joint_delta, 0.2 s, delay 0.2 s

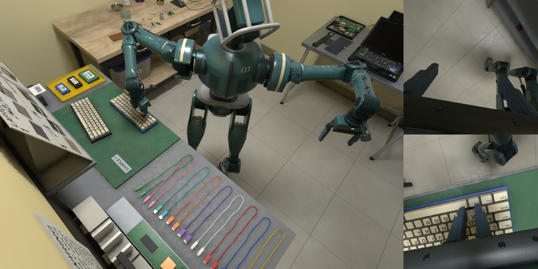R joints 84 120 -105 139 -95 80 53, 158 -406 867, -15 10 -98, 57 82 0, 15. L joints 33 101 -16 109 105 -103 16, 322 472 1069, 0 0 -100, 0 -100 0, 110. Torso joints 373. Base. Camera 976 -53 1825, -60 -3 -80, -14 99 8

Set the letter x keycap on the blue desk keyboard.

R495496486497488485502495 B500500500
